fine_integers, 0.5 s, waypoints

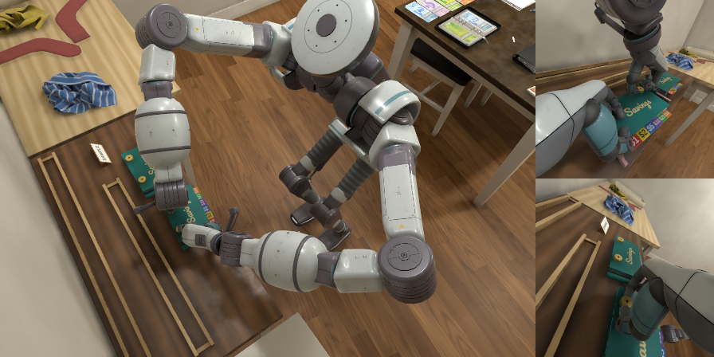R 706 -102 26, 2 0 -100, -32 -95 -1, 9, tips 25 36 133, 27 75 135, 9 56 79. L 666 31 24, -35 -53 -77, -84 55 0, 8, tips 24 -38 132, 26 -78 135, 8 -55 92. Camera 874 633 1218, -34 -43 -83, -80 60 1
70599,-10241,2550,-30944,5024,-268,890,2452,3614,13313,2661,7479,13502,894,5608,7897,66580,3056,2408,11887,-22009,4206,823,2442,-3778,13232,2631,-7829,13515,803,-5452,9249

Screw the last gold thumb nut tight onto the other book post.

70675,-10291,2566,-30916,5019,-163,1040,2450,3512,13315,2659,7587,13504,895,5617,7899,66558,3079,1833,11869,-22020,4247,341,2448,-4158,13121,2740,-7297,13307,903,-5453,8850
